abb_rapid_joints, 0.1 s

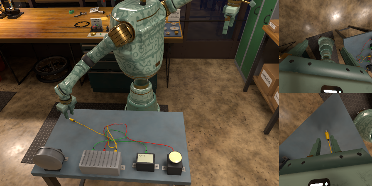R joints -48 6 78 102 81 -112 143, -134 -587 59, -12 -4 -99, -9 100 -3, 32. L joints 126 20 -106 70 161 -120 88, 511 133 478, 0 0 -100, 0 -100 0, 110. Torso joints 434. Base. Camera 723 -1021 937, -45 61 -65, 83 56 -4
T_ROB_R: MoveAbsJ [-47.9,6.0,77.6,101.7,80.6,-112.3,143.0], vmax, fine, tool0;
T_ROB_R: g_MoveTo 31.6;
T_ROB_L: MoveAbsJ [126.5,20.3,-106.0,69.5,161.2,-120.4,88.0], vmax, fine, tool0;
T_ROB_L: g_MoveTo 110.0;
Set_torso [434.1];
Set_base [0.0,0.0,0.0];

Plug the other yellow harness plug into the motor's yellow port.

T_ROB_R: MoveAbsJ [-47.4,5.8,77.3,101.3,79.6,-111.6,142.3], vmax, fine, tool0;
